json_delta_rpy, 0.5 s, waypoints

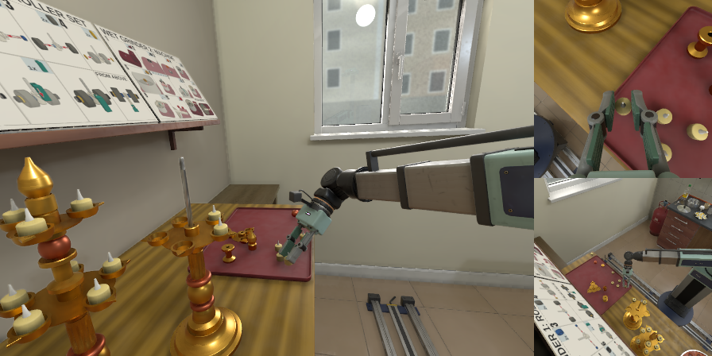R 536 -425 59, 57 48 -67, 65 -76 0, 21. Camera 474 121 403, 19 -95 -25, -98 -18 -6

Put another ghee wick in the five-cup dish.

{"arm": {"position": {"x": 116.3, "y": 79.6, "z": 147.2}, "grip": 0.20}}
